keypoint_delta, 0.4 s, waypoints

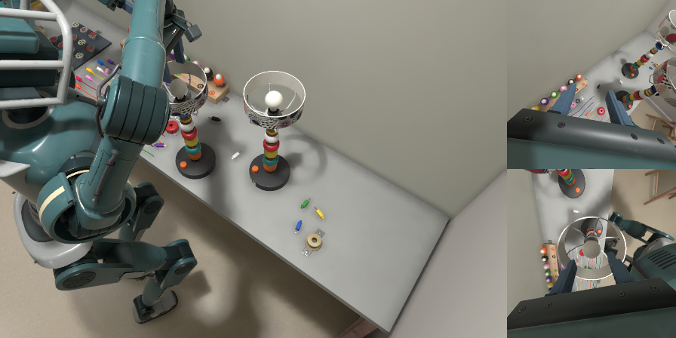R -189 621 661, 0 100 0, -36 1 -93, 57. L -294 647 911, 71 71 2, 3 0 -100, 55. Base. Camera 1026, 0 85 53, 100 1 0

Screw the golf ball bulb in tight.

R501450500 L501500500 B500500500
